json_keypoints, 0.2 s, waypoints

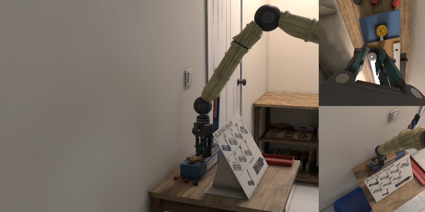R 743 -605 102, 0 0 -100, 33 -94 0, 31. Base. Camera 1432 1053 691, -27 -94 -19, -96 28 -3
{"arm": {"points": [743.7, -604.9, 222.4, 734.8, -580.5, 102.5, 751.6, -628.9, 102.3]}, "base": [0.0, 0.0, 0.000]}

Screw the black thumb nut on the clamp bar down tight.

{"arm": {"points": [743.6, -605.1, 221.7, 719.3, -595.2, 101.8, 766.4, -615.4, 101.5]}}
